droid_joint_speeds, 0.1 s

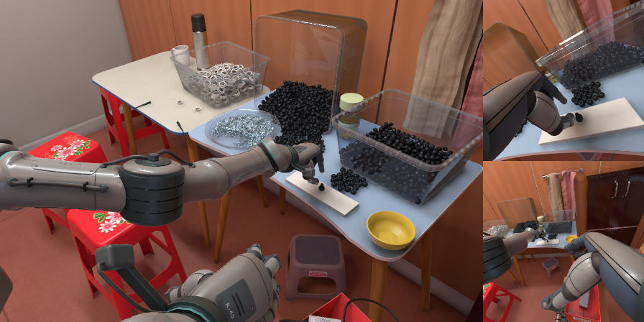R joints 124 55 64 123 109 29 -139, 450 36 309, -28 67 -69, 91 41 3, 93, tips 15 -10 122, 21 103 119, 4 105 123, -13 105 119, -28 101 98. L joints 84 -11 -68 67 -46 18 131, 697 516 64, 38 14 -92, -56 -76 -34, 7, tips 15 -29 122, 15 -66 123, 6 -36 86, -8 -31 78, -18 -32 70. Torso joints 737. Camera 484 -259 686, 1 81 -58, 100 -6 -6

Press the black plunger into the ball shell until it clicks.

[0.00, -0.01, 0.00, 0.00, 0.00, 0.00, 0.01, 0.00, 0.000, 0.000, 0.000, 0.000, 0.000, 0.000, 0.000, 0.000, 0.000, 0.000, 0.000, 0.000, 0.000, 0.000, 0.000, -0.34, -0.11, -0.49, 0.10, 0.47, 0.17, -0.40, 0.92, 0.000, 0.000, 0.000, 0.000, 0.000, 0.000, 0.000, 0.000, 0.000, 0.000, 0.000, 0.000, 0.000, 0.000, 0.000, 0.000]
